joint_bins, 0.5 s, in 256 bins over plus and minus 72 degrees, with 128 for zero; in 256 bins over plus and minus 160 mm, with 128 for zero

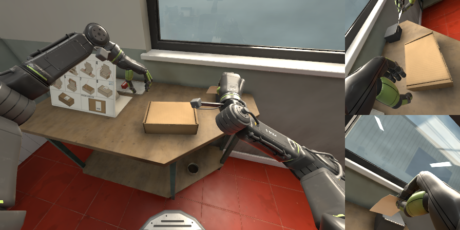R joints 53 40 -51 130 -17 -91 69, 546 -195 202, 80 -15 -58, 54 -23 81, 0, tips 15 39 124, 21 49 125, 4 53 125, -12 53 121, -28 49 109. L joints 99 34 -82 67 116 -78 -38, 567 138 175, -5 -1 -100, -30 95 0, 38, tips 15 -20 125, 21 -73 125, 4 -73 125, -13 -74 122, -27 -76 109. Torso joints 267. Base. Head 0 44. Camera 105 0 461, 72 0 -69, 0 -100 0

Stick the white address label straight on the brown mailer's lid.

135 94 109 126 109 104 121 0 128 129 128 128 128 128 129 127 127 128 128 128 128 128 128 123 118 129 117 129 126 115 102 128 128 128 128 128 128 128 128 128 128 128 128 128 128 128 128 128 128 128 128 128
